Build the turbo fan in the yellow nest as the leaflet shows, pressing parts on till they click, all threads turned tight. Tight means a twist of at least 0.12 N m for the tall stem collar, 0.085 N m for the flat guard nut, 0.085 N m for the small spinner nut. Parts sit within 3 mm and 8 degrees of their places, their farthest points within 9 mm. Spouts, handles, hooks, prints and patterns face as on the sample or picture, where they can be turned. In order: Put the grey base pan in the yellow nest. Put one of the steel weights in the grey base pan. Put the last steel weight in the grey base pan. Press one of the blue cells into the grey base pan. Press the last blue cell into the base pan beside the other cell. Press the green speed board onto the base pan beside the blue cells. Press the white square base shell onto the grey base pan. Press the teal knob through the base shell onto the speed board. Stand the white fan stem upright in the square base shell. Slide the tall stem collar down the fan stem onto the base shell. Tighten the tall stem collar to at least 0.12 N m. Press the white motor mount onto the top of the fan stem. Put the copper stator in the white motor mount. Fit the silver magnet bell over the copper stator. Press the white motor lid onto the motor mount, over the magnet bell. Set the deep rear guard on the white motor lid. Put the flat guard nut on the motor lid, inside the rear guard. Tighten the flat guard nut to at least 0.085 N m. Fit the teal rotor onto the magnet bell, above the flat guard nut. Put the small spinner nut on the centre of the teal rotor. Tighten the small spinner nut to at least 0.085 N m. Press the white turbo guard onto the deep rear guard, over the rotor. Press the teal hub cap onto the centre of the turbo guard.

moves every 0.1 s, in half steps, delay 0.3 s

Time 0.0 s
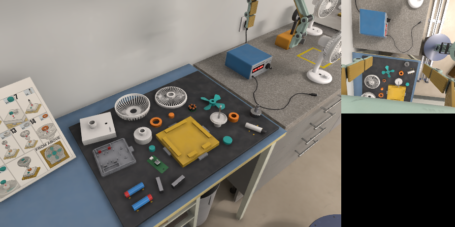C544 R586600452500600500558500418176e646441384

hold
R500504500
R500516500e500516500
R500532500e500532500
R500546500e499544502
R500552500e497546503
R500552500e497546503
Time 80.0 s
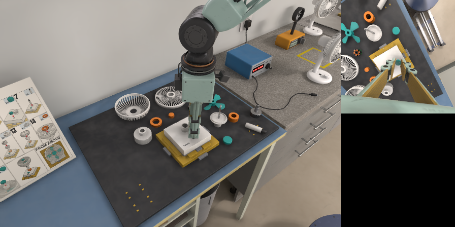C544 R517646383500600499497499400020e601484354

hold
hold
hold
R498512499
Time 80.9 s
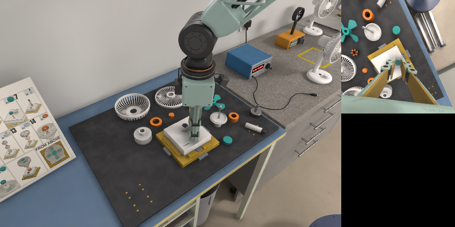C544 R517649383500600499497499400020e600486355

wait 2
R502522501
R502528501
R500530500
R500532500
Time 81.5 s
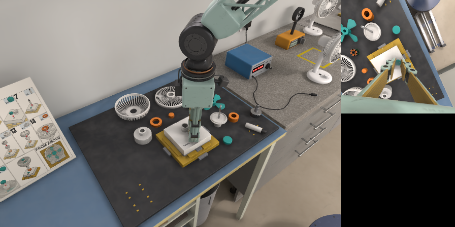C544 R517650383500600500497500400020e599486355

hold
hold
R500514500
R500500500
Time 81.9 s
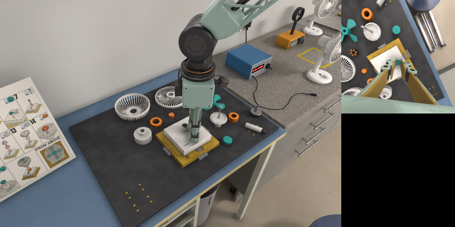C544 R517650383500600500497500400020e599486355

R500498500
hold
R500498500
hold
R500498500500500500511
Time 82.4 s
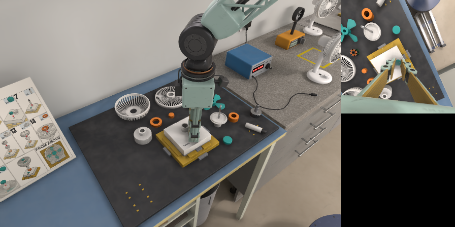C544 R517650383500600499497499400020e599486355

hold
hold
hold
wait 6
R500492500
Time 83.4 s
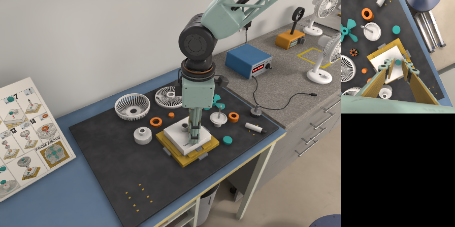C544 R517650383500600499497499400031e599486355

R502484501
R506472502
R513466503500502500496
R534470509500508500500
R553484517502514501500
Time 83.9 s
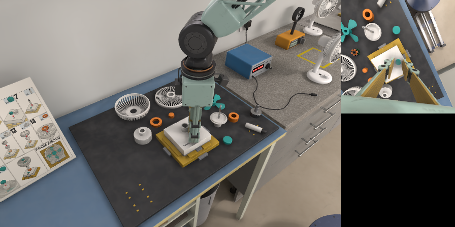C544 R517649383500600499497499400031e600485355

R577502526502518501500
R593514528502522501500
R600520532502524501500
R603520531500524500500
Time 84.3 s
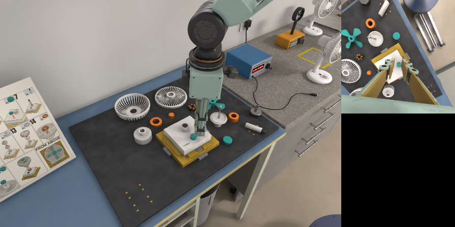C544 R522643384500600500494500400027e607480354

R600518532500524500500
R603520531501524498500
R601518530501524498500
R600520532501524498500
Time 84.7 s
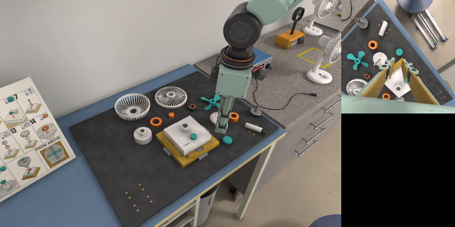C544 R543646391497600501476500403027e617473358

R594520529501524498500
R584516526501520498500
R562512519501514498500
R538508513501510498500
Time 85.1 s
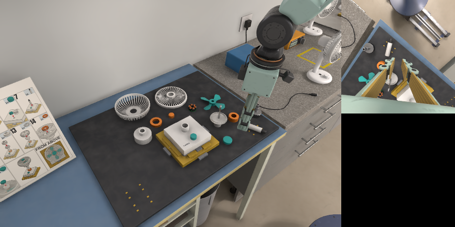C544 R564650397495600501460499409027e627469363

R516504505
hold
hold
hold
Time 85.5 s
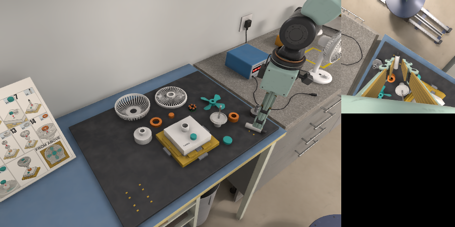C544 R578653401494600502449499414027e633467366

R500500500
hold
hold
hold
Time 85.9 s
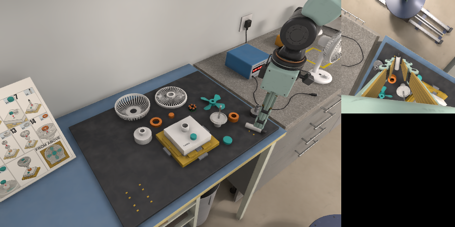C544 R579653401495600502449500414027e633467366

hold
R500514500500500500506
R502526501
R502534501
R503528500
R501522498
